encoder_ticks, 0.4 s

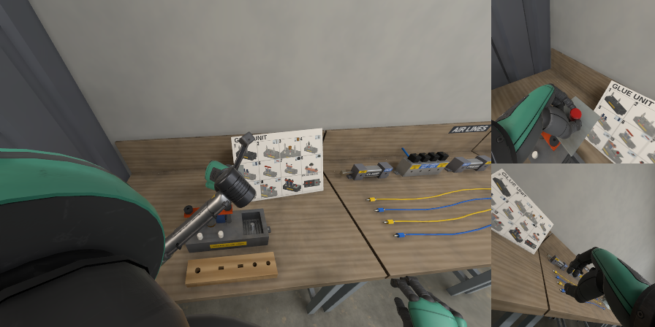R joints 20 74 -79 131 -66 -54 109, 365 -168 184, 70 11 -71, 65 31 69, 19, tips 15 30 124, 24 64 125, 6 64 125, -10 40 66, -22 39 59. L joints -8 23 -11 140 -33 -104 118, 389 324 283, 70 10 -70, 14 -99 0, 10, tips 15 -30 124, 16 -65 125, 6 -45 63, -10 -42 56, -22 -42 51. Torso joints 417. Base. Head 34 40. Camera 73 48 667, 63 44 -64, 56 -83 0
2272,2890,1146,3541,1303,1431,3284,19,15,30,124,24,64,125,6,64,125,-10,40,66,-22,39,59,1954,2309,1923,3638,1667,864,3390,10,15,-30,124,16,-65,125,6,-45,63,-10,-42,56,-22,-42,51,417,0,0,2048,2439,2499

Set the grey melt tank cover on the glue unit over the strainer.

2272,2889,1146,3540,1302,1432,3284,20,15,30,124,24,64,125,6,64,125,-10,40,66,-21,39,59,1916,2233,1809,3534,1541,932,3497,0,17,-50,118,18,-45,119,6,-45,62,-10,-42,57,-21,-42,51,418,0,0,2048,2438,2499
